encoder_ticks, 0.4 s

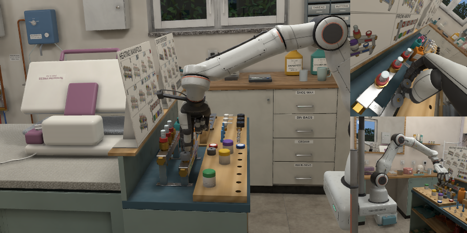R joints -10 20 92 -62 83 82, 662 -22 969, 6 4 -100, 16 -99 -3, 30, tips 22 42 176, 34 93 177, 9 94 177, -14 60 79, -31 60 72. Torso joints 441. Base. Camera 450 1349 1435, 17 -95 -25, -98 -17 -5
1936,2276,3095,1347,2989,2985,30,22,42,176,34,93,177,9,94,177,-14,60,79,-31,60,72,441,0,0,2048

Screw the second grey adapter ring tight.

2001,2153,3257,1504,2599,2675,29,22,43,176,33,93,177,9,93,177,-13,60,79,-32,60,72,441,0,0,2048
